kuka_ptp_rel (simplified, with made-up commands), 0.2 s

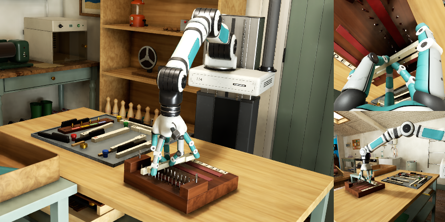R joints -9 65 52 1 63 115, 763 113 879, -2 1 -100, -29 -96 0, 7, tips 0 -12 145, 90 -29 145, 7 10 145, -6 10 146, -96 -31 142. Torso joints 703. Base. Camera 1815 628 1358, -86 -43 -26, -46 89 5

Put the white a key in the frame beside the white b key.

PTP_REL {A1 0.04, A2 0.35, A3 -0.26, A4 -0.04, A5 -0.04, A6 -0.35}
GRIP(10.9)
